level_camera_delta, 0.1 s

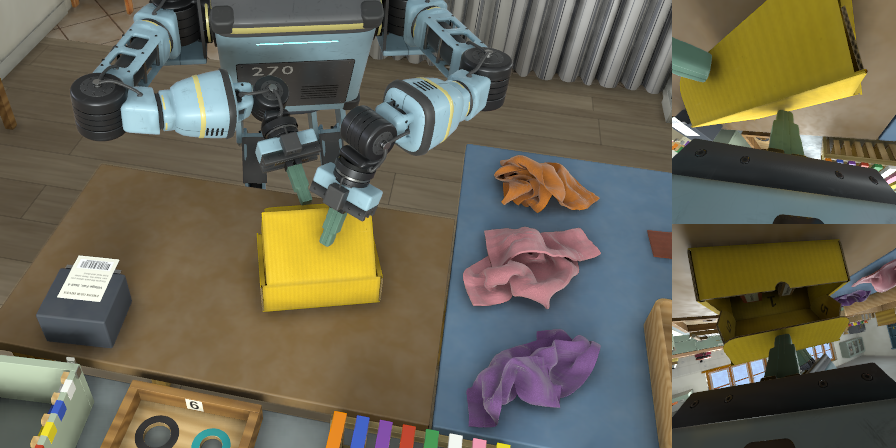R -36 887 977, 35 47 -81, 92 -1 39, 0. L 7 896 882, -30 92 -26, 82 11 -56, 0. Camera 1033, 2 70 72, 100 -2 0

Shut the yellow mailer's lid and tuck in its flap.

R501516491500500500500 L499501501500501500500
